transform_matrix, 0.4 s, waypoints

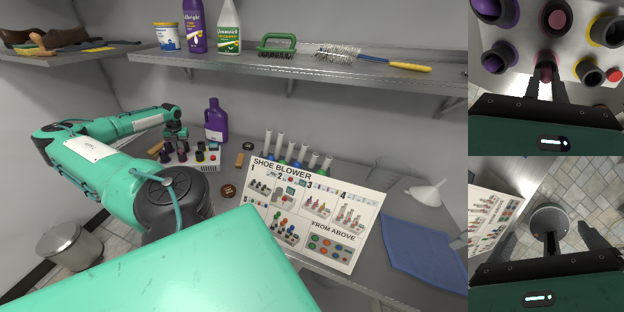R 499 -38 358, 0 0 -100, 0 -100 0, 110. L 121 811 133, -1 1 -100, 92 -39 -1, 20. Base. Head 65 40. Camera 89 80 663, 32 69 -65, 91 -42 0
right matrix: 1.000 0.000 -0.002 0.499 0.000 -1.000 -0.002 -0.038 -0.002 0.002 -1.000 0.358; gripper: 0.110
left matrix: 0.393 0.919 -0.006 0.121 0.920 -0.393 0.006 0.811 0.003 -0.008 -1.000 0.133; gripper: 0.020
base: 0.000 0.000 0.000
head: 1.133 0.703

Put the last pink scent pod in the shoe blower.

right matrix: 1.000 0.000 -0.001 0.499 0.000 -1.000 -0.001 -0.038 -0.001 0.001 -1.000 0.358
left matrix: 0.401 0.916 0.000 0.122 0.916 -0.401 0.008 0.811 0.007 -0.004 -1.000 0.124; gripper: 0.000
